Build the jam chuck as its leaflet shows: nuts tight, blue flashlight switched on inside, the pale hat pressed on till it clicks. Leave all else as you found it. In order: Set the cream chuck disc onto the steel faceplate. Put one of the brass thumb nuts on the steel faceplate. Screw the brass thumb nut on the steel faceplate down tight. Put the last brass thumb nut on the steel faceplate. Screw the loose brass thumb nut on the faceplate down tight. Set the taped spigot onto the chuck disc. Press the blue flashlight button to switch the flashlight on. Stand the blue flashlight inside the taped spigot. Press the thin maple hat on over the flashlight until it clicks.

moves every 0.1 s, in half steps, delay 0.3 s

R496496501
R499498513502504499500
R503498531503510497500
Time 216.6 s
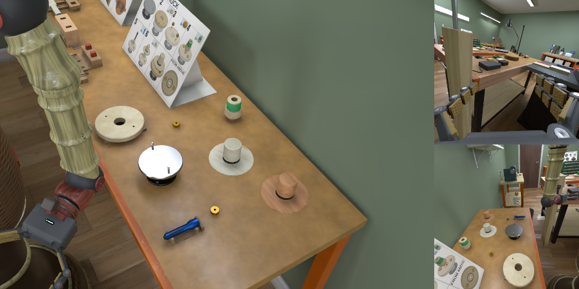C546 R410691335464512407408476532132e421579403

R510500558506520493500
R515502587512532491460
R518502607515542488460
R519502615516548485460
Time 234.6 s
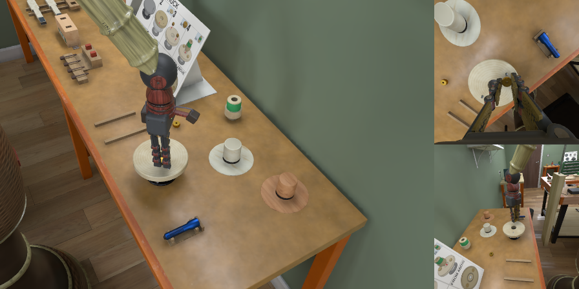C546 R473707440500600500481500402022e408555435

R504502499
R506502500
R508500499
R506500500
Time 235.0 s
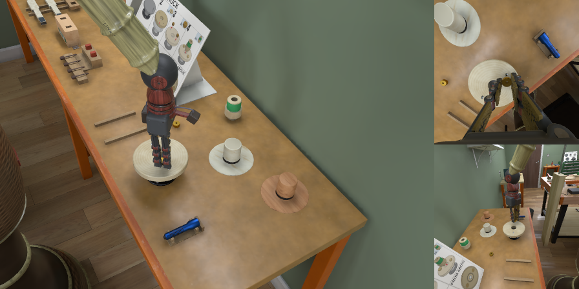C546 R474708440500600500481500402022e409555435

R504502500
R502506499
R500506500
R498506501
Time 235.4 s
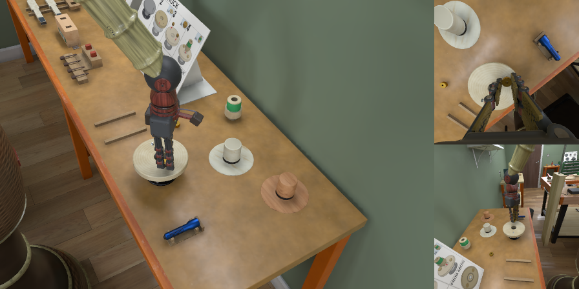C546 R476709440500600500481500402022e410557435

R496506501
R496508501
R498506501
R498496501
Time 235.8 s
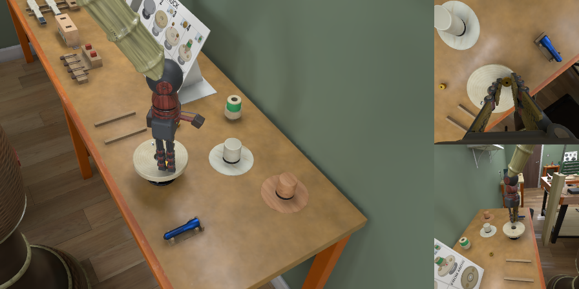C546 R476711440500600500481500402022e411558435

hold
hold
hold
hold
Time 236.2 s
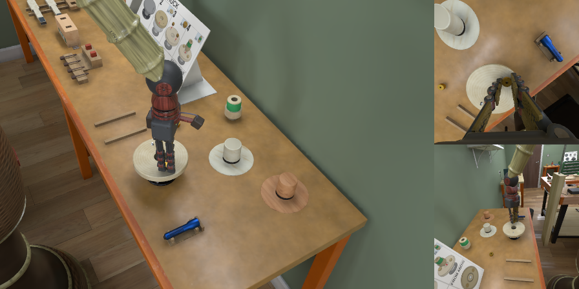C546 R476711440500600500481500402022e411558435

hold
R498496501502544499500
R498496501502590499500
R498496501502614499500
R498496501502616499500
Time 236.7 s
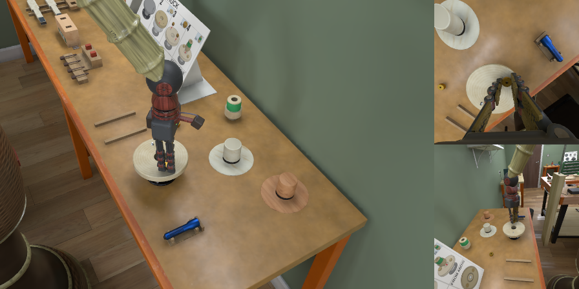C546 R476711440500600500472500404022e411558435

R498496501502616499500
R498496501502616499500
R498496501502616499500
R498496501501616497500
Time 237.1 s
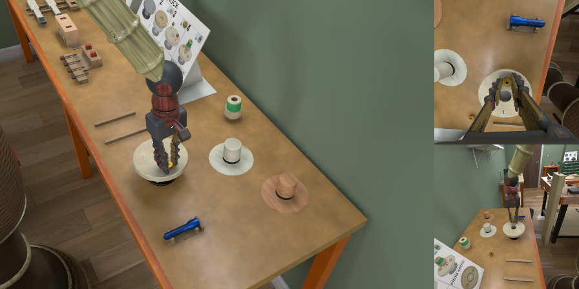C546 R476711439500600500411500454022e411558435

R498496501501616497500
R499496503502616499500
R499496503502616499500
R499496503501616497500
